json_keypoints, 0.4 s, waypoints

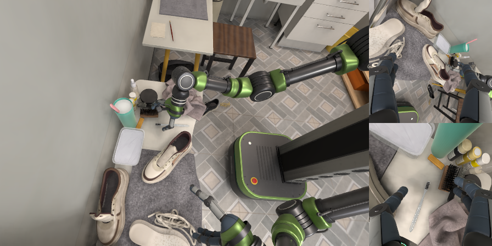R 803 -41 699, 50 1 -87, 47 -84 27, 93, tips 0 -56 146, 12 54 147, -12 54 146. L 652 330 869, 66 -34 -67, 23 -76 61, 126, tips 0 75 145, 12 -74 147, -12 -74 147. Camera 753 314 1400, -8 -44 -90, -99 -6 12
{"right": {"points": [742.8, -42.3, 802.5, 776.2, 5.9, 683.6, 829.6, -88.8, 713.7], "thumb": [0.0, -55.6, 145.7], "index": [11.5, 54.3, 146.6], "middle": [-11.5, 54.4, 146.5]}, "left": {"points": [573.1, 370.0, 949.6, 669.1, 274.2, 913.2, 635.2, 385.1, 824.5], "thumb": [0.0, 75.0, 145.1], "index": [11.5, -74.1, 146.8], "middle": [-11.5, -74.1, 146.7]}}

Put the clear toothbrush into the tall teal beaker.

{"right": {"points": [745.0, -42.6, 790.7, 783.8, -4.0, 674.8, 826.4, -79.5, 698.8], "thumb": [0.0, -43.9, 145.8], "index": [11.5, 41.6, 146.7], "middle": [-11.5, 41.5, 146.5]}, "left": {"points": [573.3, 370.1, 948.5, 669.4, 274.2, 912.1, 635.3, 385.2, 823.4], "thumb": [0.0, 75.0, 145.0], "index": [11.5, -74.5, 146.1], "middle": [-11.5, -74.0, 146.8]}}
